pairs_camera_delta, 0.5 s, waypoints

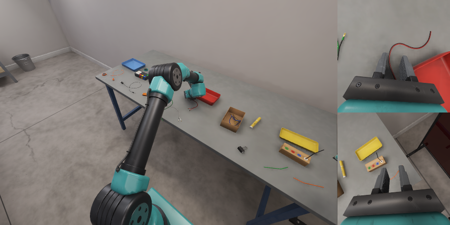R 629 179 492, 63 27 73, 45 63 -63, 26. L 145 -133 1082, -22 2 98, 95 -21 21, 31. Camera 1503, 0 -70 -72

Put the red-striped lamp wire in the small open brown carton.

R: position x=+0 y=+0 z=+0 | L: position x=+0 y=+1 z=+1 grip=-26
